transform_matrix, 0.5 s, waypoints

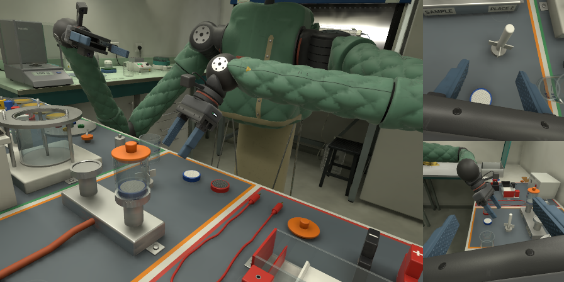R 607 -259 289, 16 98 -13, 96 -12 26, 110. L 672 24 91, 54 -27 -80, -44 -90 0, 70. Camera 1156 371 333, -83 -44 -35, -49 87 7
right matrix: -0.237 0.958 0.162 0.607 0.166 -0.124 0.978 -0.259 0.957 0.259 -0.129 0.289; gripper: 0.110
left matrix: 0.717 -0.445 0.537 0.672 -0.354 -0.896 -0.268 0.024 0.600 0.002 -0.800 0.091; gripper: 0.070

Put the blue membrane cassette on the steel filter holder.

right matrix: -0.238 0.958 0.162 0.607 0.167 -0.124 0.978 -0.258 0.957 0.259 -0.130 0.289
left matrix: 0.575 -0.453 0.681 0.625 -0.289 -0.891 -0.349 0.055 0.765 0.004 -0.644 0.050
